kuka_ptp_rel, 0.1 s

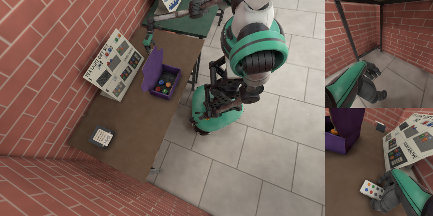R joints 50 26 -31 40 78 -72 -60, 575 -246 837, -18 14 -97, 61 79 0, 35, tips 15 13 124, 15 81 125, 6 44 74, -10 40 66, -21 39 59. L joints -18 0 2 49 0 20 49, 236 198 520, 36 -44 -82, -77 -64 1, 46, tips 15 -16 125, 21 -77 125, 4 -77 125, -12 -78 122, -27 -80 109. Torso joints 335. Base. Camera 296 632 1784, 16 -36 -92, -99 -7 -14

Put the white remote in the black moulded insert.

R: PTP_REL {A1 -0.03, A2 0.03, A3 0.01, A4 0.07, A5 0.01, A6 0.00, A7 0.02}
R: GRIP(34.7)
L: GRIP(46.3)
